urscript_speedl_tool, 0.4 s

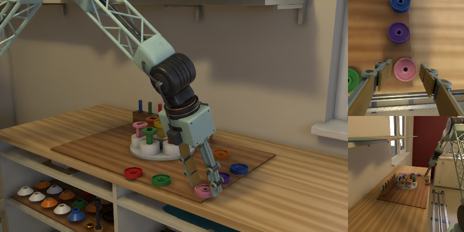R 84 499 1089, 26 94 22, 66 0 -75, 72. Base. Camera 1423, 0 27 96, 100 0 0

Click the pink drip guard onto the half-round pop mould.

speedl(in_tool([-0.003, 0.000, 0.007, 0.00, 0.00, 0.00]), a=5)
rq_move(187)
set_base([0.000, 0.000, 0.000])
